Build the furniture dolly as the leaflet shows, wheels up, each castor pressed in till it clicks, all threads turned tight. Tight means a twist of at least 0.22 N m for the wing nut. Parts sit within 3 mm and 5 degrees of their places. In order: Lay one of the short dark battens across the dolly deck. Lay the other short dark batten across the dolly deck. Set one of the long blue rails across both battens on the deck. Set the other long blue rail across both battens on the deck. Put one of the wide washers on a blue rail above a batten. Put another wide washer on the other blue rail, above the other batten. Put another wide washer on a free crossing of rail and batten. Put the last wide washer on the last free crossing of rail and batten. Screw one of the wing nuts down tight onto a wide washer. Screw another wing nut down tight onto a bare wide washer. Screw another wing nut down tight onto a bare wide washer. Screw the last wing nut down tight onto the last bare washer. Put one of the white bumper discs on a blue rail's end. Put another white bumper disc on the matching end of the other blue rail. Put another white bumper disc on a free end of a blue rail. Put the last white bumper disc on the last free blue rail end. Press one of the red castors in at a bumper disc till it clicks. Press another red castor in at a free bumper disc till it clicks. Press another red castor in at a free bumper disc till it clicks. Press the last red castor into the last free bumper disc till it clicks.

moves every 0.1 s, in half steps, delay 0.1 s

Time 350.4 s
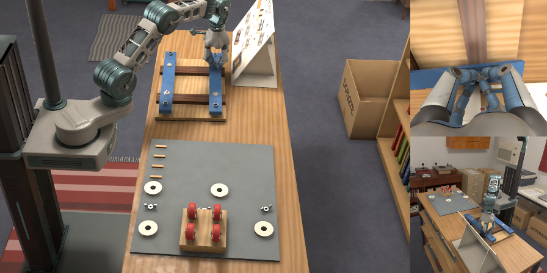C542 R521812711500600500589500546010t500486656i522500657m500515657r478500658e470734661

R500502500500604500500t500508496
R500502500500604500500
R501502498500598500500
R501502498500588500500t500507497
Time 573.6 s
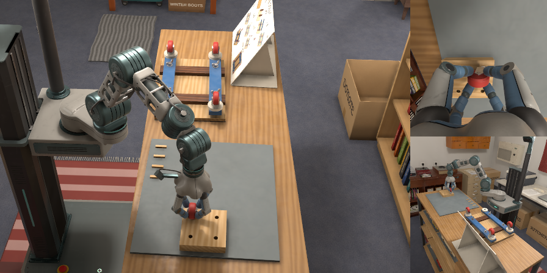C542 R500808511500600500575500566035t500472657i527500658m500527658r474500658e455717560

Rt500515493i475500487m500477488r524500487
Rt500524486i462500475m500463476r537500475
Rt500526485i459500472m500460473r540500472
hold
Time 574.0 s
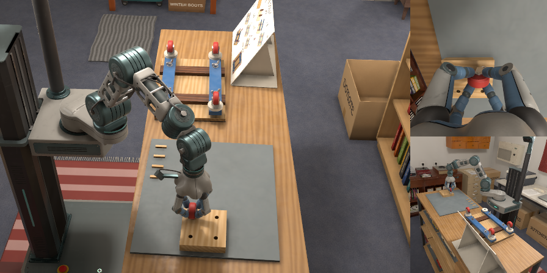C542 R500808511500600500575500566029t500476655i524500657m500524656r477500656e455717560

Rm500462474
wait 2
R500484500
R500466500
R499450502
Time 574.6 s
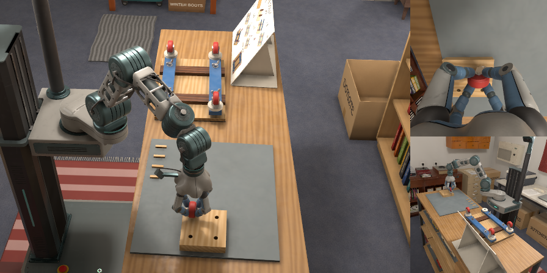C542 R500804511500600500575500566029t500476655i523500657m500523656r477500656e455717561

R497446512
R489456550500498500500
R483474594
R476486623
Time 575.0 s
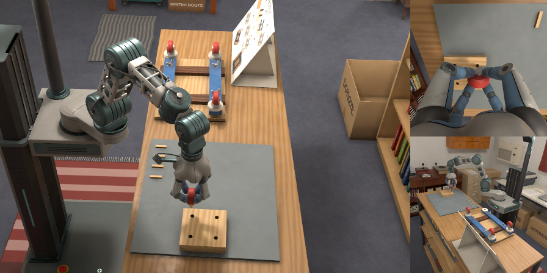C542 R498795521500600499574500567029t500476655i523500657m500523656r477500656e450711571

R473492632
R473494635503498499500e448480600
R472496636
R474496638
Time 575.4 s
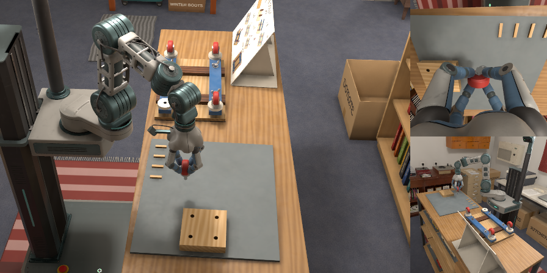C542 R493793549501600500573500568029t500476655i523500657m500523656r477500656e438707592

R473494635
R473494635503498502500
R472496636t500523487i461500472
R472496636
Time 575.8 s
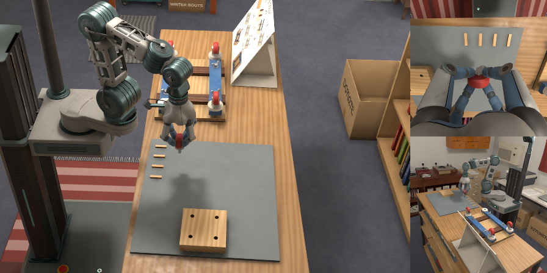C542 R487792578501600500573499568029t500476655i523500657m500523656r477500656e424709608

R474494638
R474494638502498501500
R473496635
R473496635504498500500e455520533
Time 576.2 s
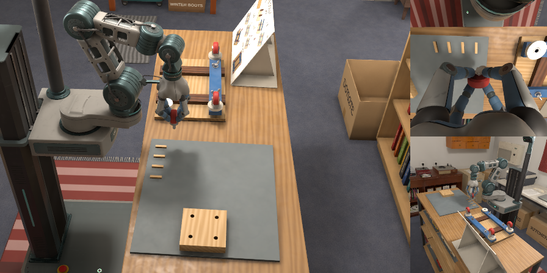C542 R481790607501600500572499569029t500476655i523500657m500523656r477500656e410714617

R473494635e466516528
R475494631e475508520
R477496621e488502516
R483496589
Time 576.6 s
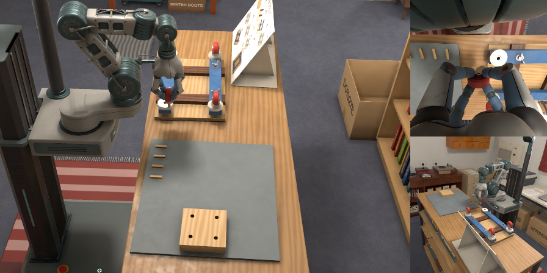C542 R476789634501600501572499569029t500476655i523500657m500523656r477500656e405716622

R488498556
R496500526
R499502509502498501500
R502502501
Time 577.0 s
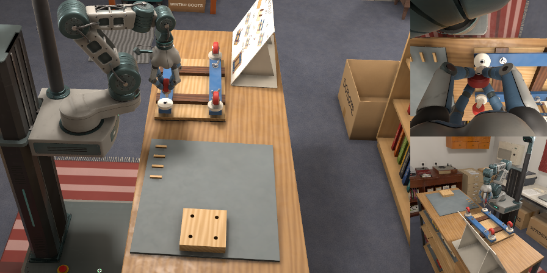C542 R474789642500600502572499570029t500476655i523500657m500523656r477500656e404716622

hold
hold
hold
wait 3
Re494500513
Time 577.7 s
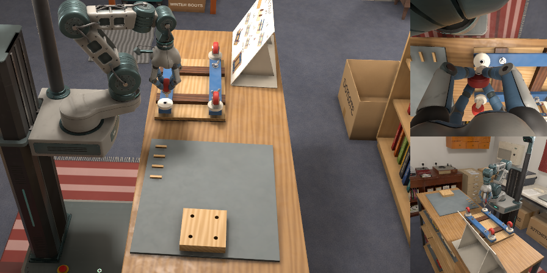C542 R474789642500600502571498570029t500476655i523500657m500523656r477500656e405716623

Re492498535
Re489496550
Re491494556
Re492494554
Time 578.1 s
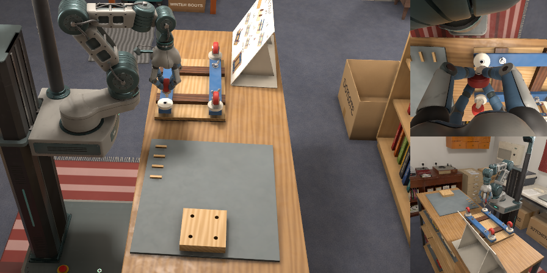C542 R474789642500600502571498570029t500476655i523500657m500523656r477500656e403715632

Re495492552
Re498490548
Re500490545
Re501488543
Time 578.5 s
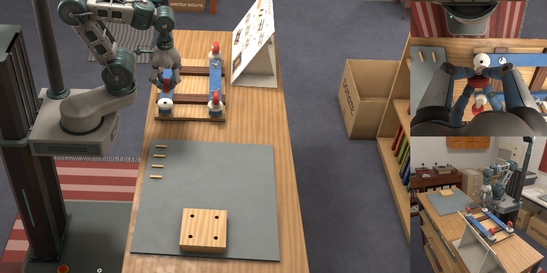C542 R474789642500600502571498570029t500476655i523500657m500523656r477500656e403713642

Re503488540
Rt500523488m500461473e503488535
Re503488533
Re503488528
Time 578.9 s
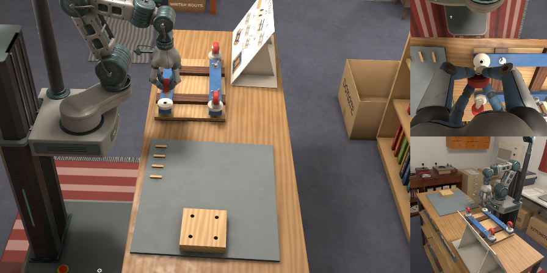C542 R474789642500600502571498570028t500476655i523500657m500523656r477500656e404710650

Re504488524
Re503488518
hold
R497508501e498494511
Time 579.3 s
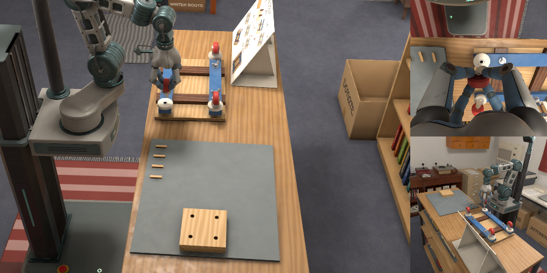C542 R474789642500600502571498570028t500476655i523500657m500523656r477500656e405708654

R493518500e495496511
R488526500499498497500
R491530499
R496524500
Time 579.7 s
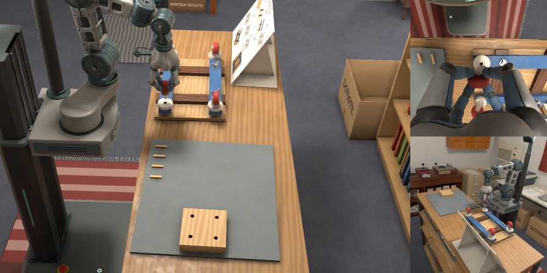C542 R473792642501600502571498570028t500476655i523500657m500523656r477500656e405708655

hold
hold
R500502500t500522488i460500471r539500472
hold
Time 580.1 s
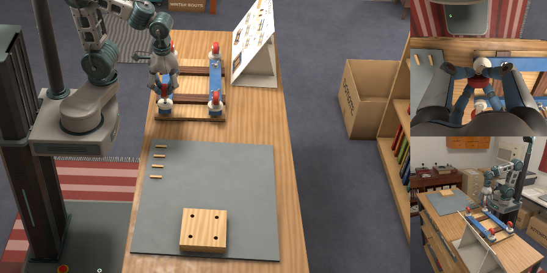C542 R472795642501600502571498571029t500476655i523500657m500523656r477500656e405707655

R500504500
R501506498
R501510498501500503500
R500514500
R500512500
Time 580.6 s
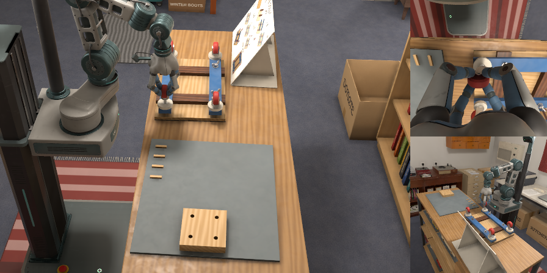C542 R472796642500600502571498571029t500476655i523500657m500523656r477500656e406707655

R498508499
hold
R500502500
hold
hold
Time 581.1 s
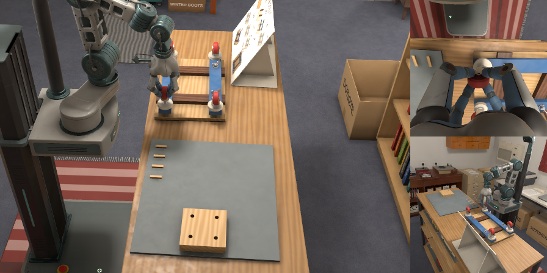C542 R472797642500600502571498570029t500476655i523500657m500523656r477500656e406707655

R500512500
R500522500
R500526500
R500526500
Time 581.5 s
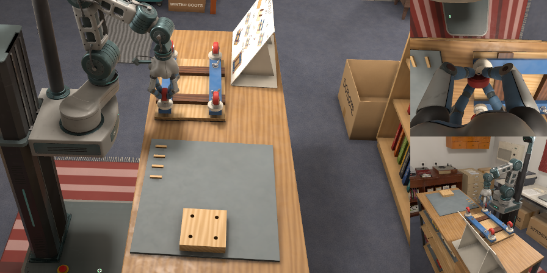C542 R472801642500600502571499571029t500476655i523500657m500523656r477500656e408707655

R498524499
R500524500
R500530500
R500532500t500524486i461500473m500462474r539500473
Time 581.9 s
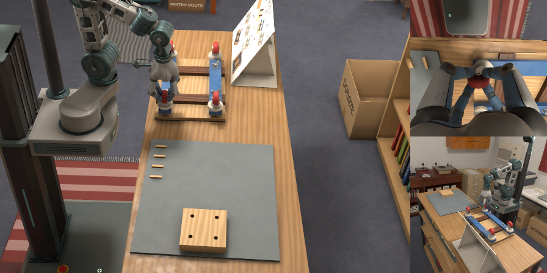C542 R472802642501600502571498571028t500476655i523500656m500523656r477500656e409707654

R500534500
hold
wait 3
R499524502
R499514502
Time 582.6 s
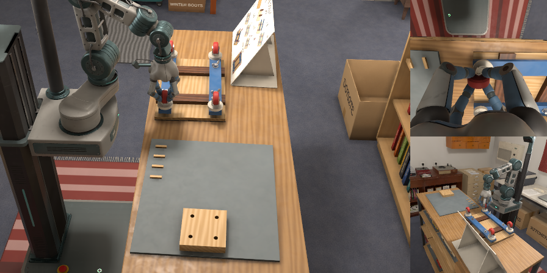C542 R472802642501600502571498571028t500476655i523500656m500523656r478500656e409707654

R500506500
R500498500
R500498500
hold
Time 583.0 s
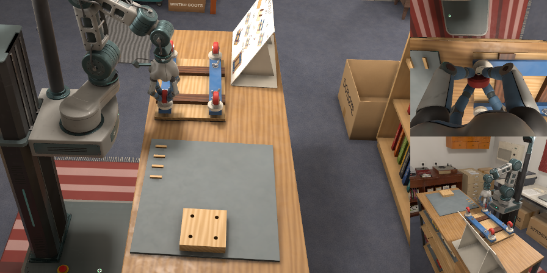C542 R472802642500600502571498570028t500476655i524500656m500523656r478500656e408707654

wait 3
R500502500t500513494i478500489m500479489r521500489
R501504498t500500499i501500500m500499500r500500499
Rt500498500i502500500m500502500r498500500
Rt500496500i504500500m500504500r496500500
hold
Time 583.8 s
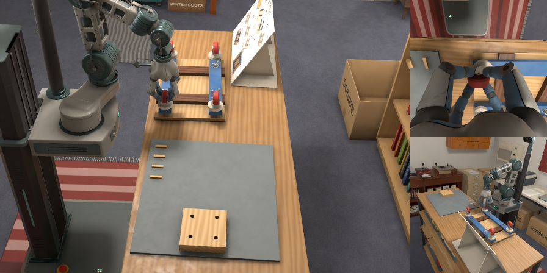C542 R472802642500600502571498571033t500473655i526500657m500525657r475500656e409707654

R500504500t500498500m500503500
Rt500499500i502500500r499500500
Rr499500500
R500496500t500487501i514500500m500513500r485500500
R500480500t500473502i526500501m500526501r473500501
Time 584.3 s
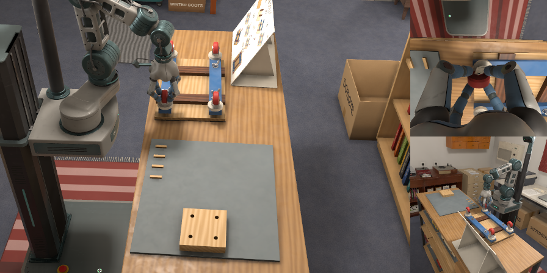C542 R472802642500600502571498571040t500470655i530500657m500529657r472500656e408707654

R500462500t500474502i527500501m500528501r472500501
R500448500t500483501i519500500
R500432500r490500500
R500416500497500501500e479498508
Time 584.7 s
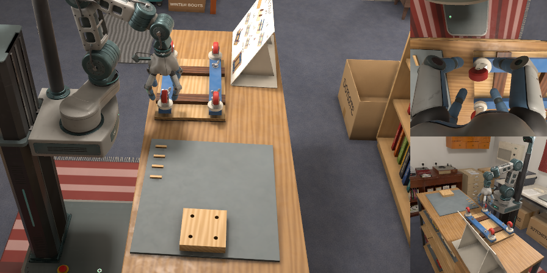C542 R472792642500600502571498570096t500442658i557500658m500557658r444500658e404708655

R500418500
R499440502
R501468498499500502500
R501490498
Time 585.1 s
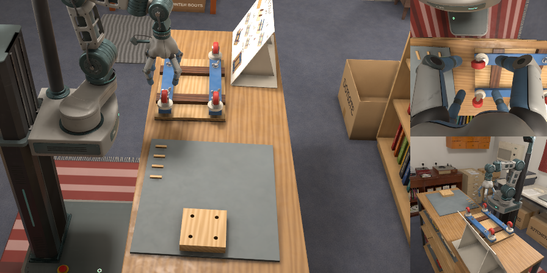C542 R472777642500600501571499570099t500441658i559500658m500559658r441500658e402708656

hold
hold
hold
R500502500
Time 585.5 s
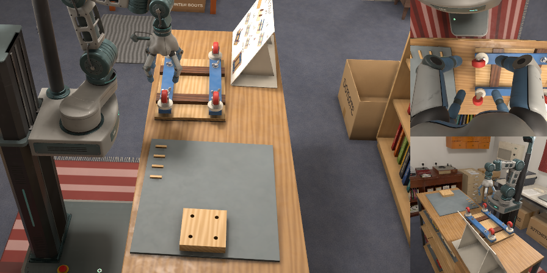C542 R472776642500600500571500570099t500441658i559500658m500559658r441500658e402707656

hold
hold
hold
hold
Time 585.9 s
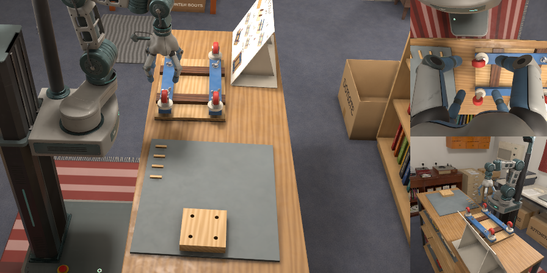C542 R472776642500600500571500570099t500441658i559500658m500559658r441500658e402707656

hold
